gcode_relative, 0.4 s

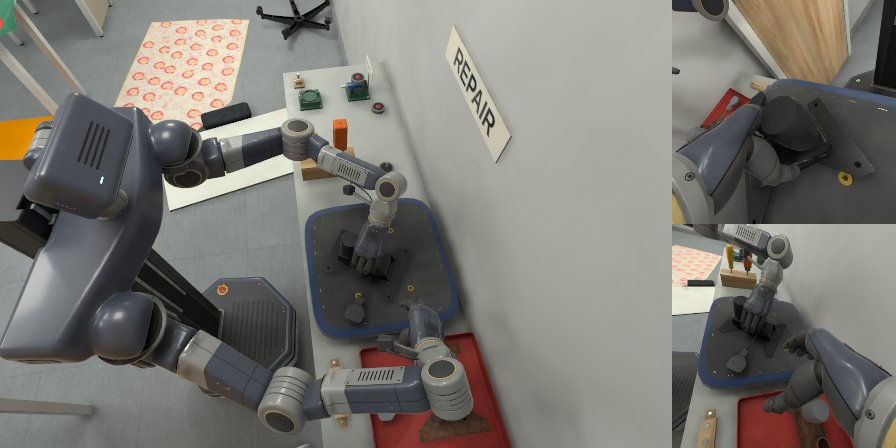R 588 -190 244, -31 14 -94, 40 92 0, 88, tips 15 -5 124, 21 98 126, 4 99 126, -12 99 122, -27 96 106. L 528 48 100, -6 3 -100, 41 91 1, 60, tips 13 -10 124, 21 -85 125, 4 -85 126, -12 -86 121, -27 -82 110. Base. Camera 460 -374 1039, 0 49 -87, 100 -3 -2

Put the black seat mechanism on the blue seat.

T2 G91 G1 X0.2 Y-0.4 Z-6.7 A0.0 B0.0 C0.0 S45.2
